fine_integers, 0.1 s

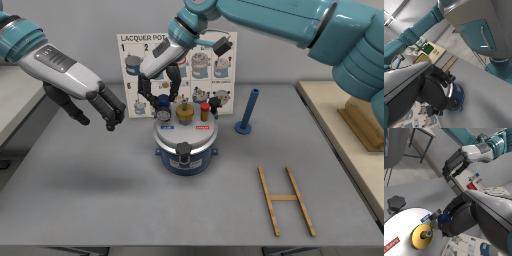R 506 70 998, 0 0 -100, -29 96 0, 21, tips 15 28 124, 21 64 125, 4 64 125. L 402 179 1032, 0 0 -100, 17 99 0, 40, tips 15 -19 124, 21 -74 125, 4 -74 125. Base. Head 0 50. Camera 177 0 1279, 64 0 -77, 0 -100 0
50610,6951,99797,-4544,31061,14,2116,1547,2784,12439,2103,6408,12525,379,6392,12470,40155,17948,103153,2612,31302,-76,4013,1493,-1901,12422,2085,-7403,12509,415,-7426,12528,0,0,0,-17,8725

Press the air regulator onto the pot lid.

50610,6951,100146,-4540,31061,16,624,1824,5399,11542,2003,4583,11867,431,5667,12198,40190,17964,103158,2613,31304,-80,3974,1521,-1932,12411,2082,-7418,12509,418,-7445,12533,-3,-8,-2,-17,8719
